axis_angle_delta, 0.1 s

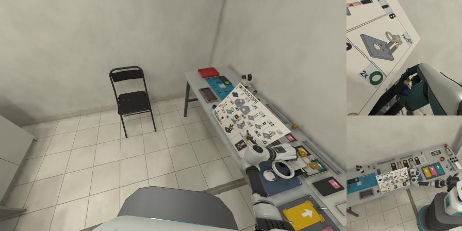R 400 -561 151, -1 -74 -67, 26 -65 71, 15, tips 17 26 124, 26 66 125, 7 45 63, -10 43 56, -22 41 51. Base. Camera 69 5 783, 65 7 -76, 10 -99 0

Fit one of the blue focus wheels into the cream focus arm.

position: 0.1 -0.1 0.0; rotation: 0.13 0.11 -0.99 0.5; gripper: 0.0; thumb: 0.7 2.3 -0.7; index: -0.7 -2.3 -0.9; middle: 0.0 -0.1 0.1; ring: 0.0 0.0 0.0; little: 0.0 0.0 0.0
base: 0.0 0.0 0.0
